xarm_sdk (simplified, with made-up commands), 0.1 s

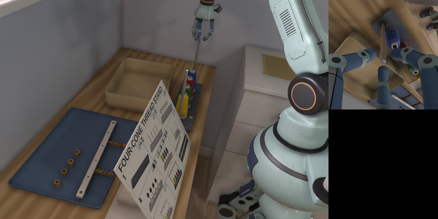R 382 -458 283, 0 0 -100, -37 93 0, 26, tips 0 -21 146, 18 10 146, -18 10 146. Base. Camera 291 730 751, 14 -78 -61, -96 -25 10
arm.set_servo_cartesian([382.3, -458.5, 283.2, 179.8, -0.1, -158.3])
arm.set_gripper_position(154)
arm.move_thumb(0.0, -21.0, 146.2)
arm.move_index(18.2, 10.5, 146.4)
arm.move_middle(-18.0, 10.2, 146.5)
base.move(0.0, 0.0, 0.0)

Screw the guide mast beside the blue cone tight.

arm.set_servo_cartesian([382.3, -458.5, 257.2, 180.0, 0.0, -158.2])
arm.set_gripper_position(155)
arm.move_thumb(0.0, -21.1, 146.2)
arm.move_index(18.1, 10.0, 146.4)
arm.move_middle(-18.3, 10.4, 146.2)
base.move(-0.1, 0.2, 0.0)
